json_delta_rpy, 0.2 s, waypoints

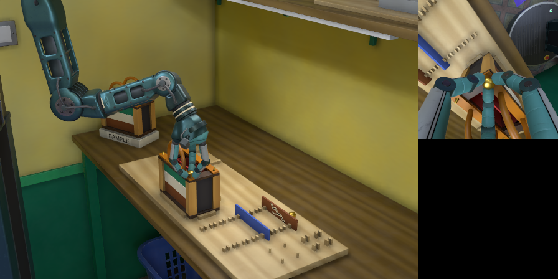R 431 -111 161, 0 0 -100, -74 67 0, 13, tips 0 -15 152, 13 8 152, -13 7 152. Base. Camera 332 -1420 813, 10 91 -39, 99 -12 -1

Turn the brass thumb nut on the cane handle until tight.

{"arm": {"position": {"x": -0.1, "y": 0.4, "z": 1.4}, "rotation": {"roll": 0.0, "pitch": 0.0, "yaw": -8.8}, "grip": 0.00, "thumb": {"thumb_x": 0.0, "thumb_y": 19.9, "thumb_z": -11.1}, "index": {"index_x": -24.4, "index_y": -14.5, "index_z": -17.4}, "middle": {"middle_x": 25.9, "middle_y": -15.4, "middle_z": -18.4}}}
